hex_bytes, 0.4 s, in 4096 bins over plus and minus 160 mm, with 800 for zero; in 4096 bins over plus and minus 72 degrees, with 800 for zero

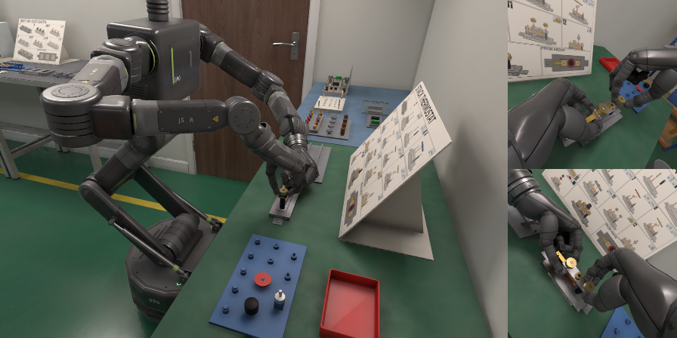R 77 423 643, 0 100 0, 100 0 9, 14, tips 14 30 125, 24 58 126, 6 59 126, -10 40 66, -22 39 59. L 98 457 699, -55 47 -69, -78 0 62, 5, tips 15 -32 124, 16 -61 125, 7 -44 65, -10 -42 57, -21 -41 52. Base. Camera 491, 1 50 87, 100 -1 0

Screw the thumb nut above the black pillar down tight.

8047FF807804806C4CFFF8048347F37FA7DE7F18017E47F18017FF7CD8068007C7800800800800800800FFF800800800800800800800800800800800800800800800800800800
